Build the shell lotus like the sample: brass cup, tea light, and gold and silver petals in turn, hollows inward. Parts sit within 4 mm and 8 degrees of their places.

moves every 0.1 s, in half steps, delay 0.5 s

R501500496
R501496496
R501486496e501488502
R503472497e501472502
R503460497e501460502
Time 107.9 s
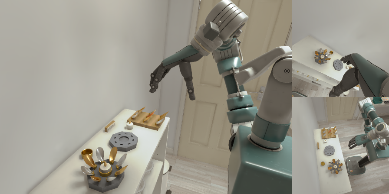C521 R521542370500600501409500540096t515488623i521606624m504606625r487607622l472604602e579514432

R501452496e500456500
R501446496e499456498
R501452496e500458500
R501458498e501460502
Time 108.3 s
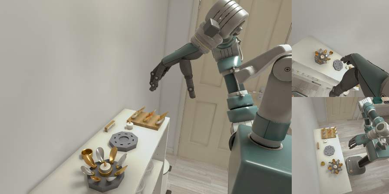C521 R521539370500600501409500540096t515488623i521606624m504606625r487607622l472604602e579513432

R501460498e501460502
R501460498e501460502
R501460496e501460502
R501460496e501460502
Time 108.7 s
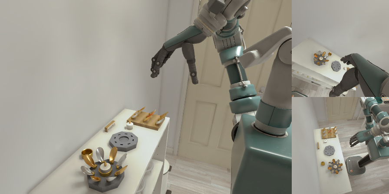C521 R521529370500600501409500540096t515488623i521606624m504606625r487607622l472604602e579503432

R501460496e501460502
R501458496e501460502
R503460495e501460502
R503462495e501460502
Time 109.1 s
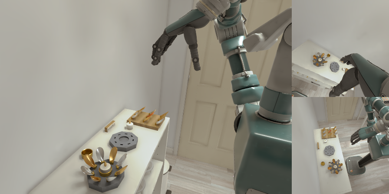C521 R521520370500600501409500540096t515488623i521606624m504606625r487607622l472604602e579494432

R501470496e499462504
R501482498e500474506
hold
hold
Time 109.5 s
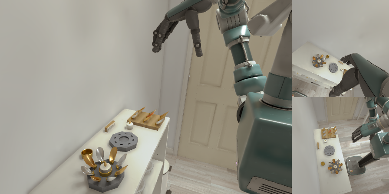C521 R521511370500600501409500540096t515488623i521606624m504606625r487607622l472604602e579485432

hold
hold
hold
hold
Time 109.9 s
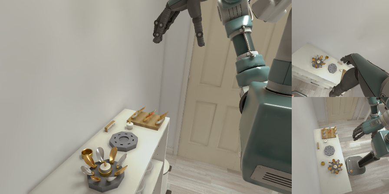C521 R521506370500600501409500540096t515488623i521606624m504606625r487607622l472604602e579478433

Ri501500500r500494501l500499500
Ri502500500m501500500r500467498l502482507
R501500496m502500500r502438474l505451500
Rm502500500r502444453l507437475
Ri501500500r503468451l505455455
Rl503483458
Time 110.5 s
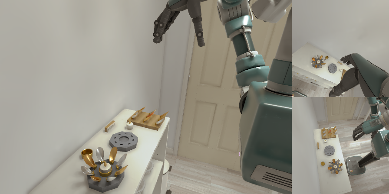C521 R521506370500600501409500540096t515488623i521606624m504606625r487607622l472604602e579478433

Rr500499490l500499479
Rl501500496
Rr501500498l501500498
R502502491498500499500
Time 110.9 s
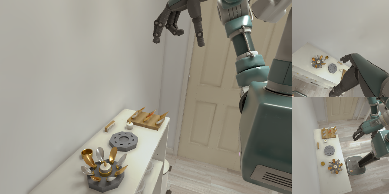C521 R521506370500600501409500540096t515488623i523606624m506606625r490542588l477545593e579478433

R500508484491500498500r500500498
R498514476484500496500r500500498
R497518468476500494500l500501499e492510508
R499522457469500492500r500501499e491512511
R502524448461502488500r500501499e485514514
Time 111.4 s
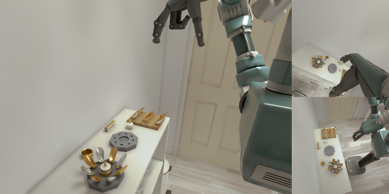C521 R521506370500600501409500540096t515488623i524605624m506606625r490539570l479538562e579478433

R503524437454504484500e481516515
R504520431447508479500e478522518
R508516425439510475500e475526521
R512506422433514469500e473528524
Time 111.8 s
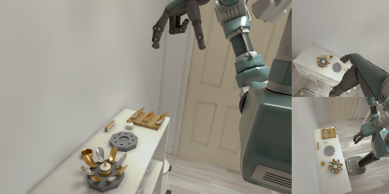C521 R521509365503599489409507540096t515488623i524605624m506606625r490539567l479539560e577479434

R512496422429520459500e473530524
R510484425427524452500e471536524
R504470431424530444500e470540525
R496458439422534434500e470542527
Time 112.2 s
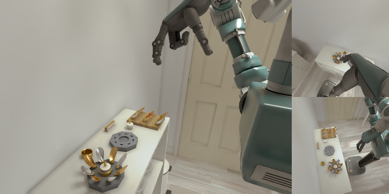C521 R521513351514589457412531537096t515488623i524605624m506606625r490540566l479539559e573482436

R484450450420536427500e470546527
R468446467420540418500
R453446486421542410500
R435454503424542403500
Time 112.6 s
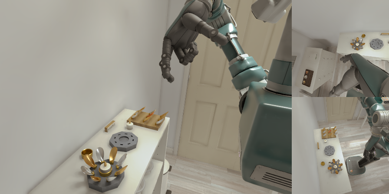C521 R524511334524550417431570521096t515488623i524605624m506606625r490540566l479539559e567488441

R420468520424542398500
R406488536425542394500
R400512550426540390500
R398540559428540389500
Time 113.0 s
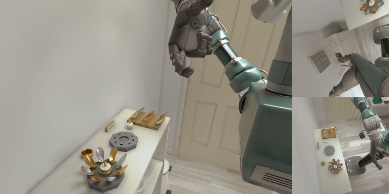C521 R521500323512492401472595489096t515488623i524605624m506606625r490540566l479539559e561497445

R403566564432542390500
R413588569435544393500
R426604572436544397500
R441616572442546402500e494552516
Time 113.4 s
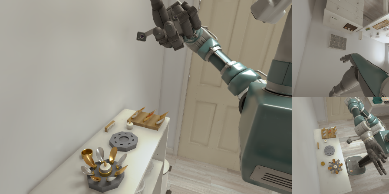C521 R504490326458451424527573438096t515488623i524605624m506606625r490540566l479539559e555508450

R459626569447546407500e499542513
R480632564451548412500e501540512
R499632556457548419500e501544512
R514628550464546423500e500542508
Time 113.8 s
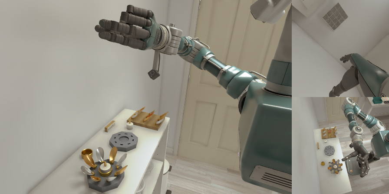C521 R480501342408481467534500406096t515488623i524605624m506606625r490540566l479539559e551521454

R526620543470544429500
R535608538474542437500
R542596532480538443500
R547582527486534448500e504528505
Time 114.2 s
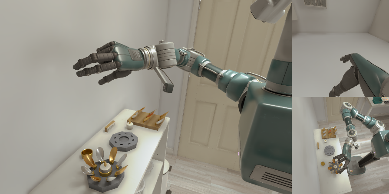C521 R468534361414551496474450417096t515488623i524605624m506606625r490540566l479539559e550532457

R545570521490530455500e501528502
R540556516492526463500e500526500
R534544511496522470500
R529532509498516478500
